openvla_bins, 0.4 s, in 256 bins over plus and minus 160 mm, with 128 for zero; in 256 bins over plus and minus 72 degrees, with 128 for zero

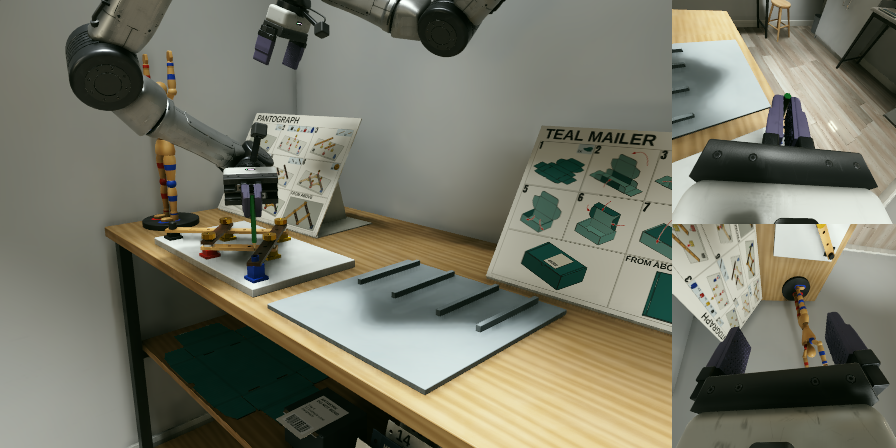R -129 -359 1139, -34 86 37, -50 16 -85, 94. L -141 -33 883, 17 48 -86, -98 5 -17, 7. Camera 336, -1 -97 -25

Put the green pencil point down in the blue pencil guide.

128 128 128 128 128 128 255 128 140 131 128 128 128 0
